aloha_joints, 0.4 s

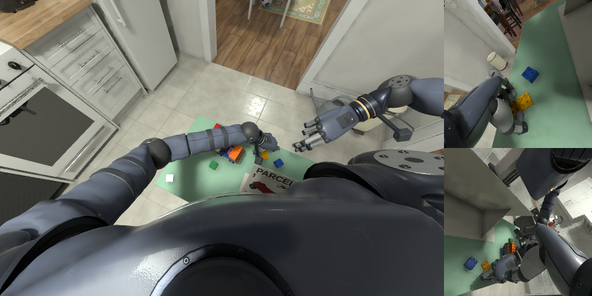R joints 41 110 -71 126 148 -62 -132, 249 -321 223, 19 33 -93, -40 89 24, 76, tips 15 1 124, 23 92 126, 7 92 126, -10 40 66, -21 40 59. L joints 46 -10 -92 74 53 -48 -11, 307 -259 4, 0 0 -100, 8 100 0, 23, tips 17 -21 106, 17 -73 108, 6 -44 74, -10 -40 66, -22 -39 59. Torso joints 708. Base. Head -13 67. Camera 107 -13 655, 38 -8 -92, -22 -98 0
[0.794, -0.172, -1.602, 1.291, 0.918, -0.841, -0.185, 0.24, 0.017, -0.021, 0.106, 0.017, -0.073, 0.108, 0.006, -0.044, 0.074, -0.010, -0.040, 0.066, -0.022, -0.039, 0.059, 0.712, 1.924, -1.234, 2.195, 2.590, -1.088, -2.300, 0.79, 0.015, 0.001, 0.124, 0.023, 0.092, 0.126, 0.007, 0.092, 0.126, -0.010, 0.040, 0.066, -0.021, 0.040, 0.059, 0.708, 0.000, 0.000, 0.000, -0.218, 1.175]

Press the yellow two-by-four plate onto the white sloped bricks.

[0.793, -0.170, -1.602, 1.292, 0.917, -0.838, -0.187, 0.11, 0.018, -0.031, 0.106, 0.018, -0.063, 0.108, 0.006, -0.044, 0.074, -0.010, -0.040, 0.065, -0.021, -0.039, 0.060, 0.712, 1.923, -1.234, 2.195, 2.589, -1.087, -2.301, 0.79, 0.015, 0.001, 0.124, 0.023, 0.092, 0.126, 0.006, 0.092, 0.125, -0.010, 0.040, 0.066, -0.021, 0.040, 0.059, 0.708, 0.000, 0.000, 0.000, -0.218, 1.175]
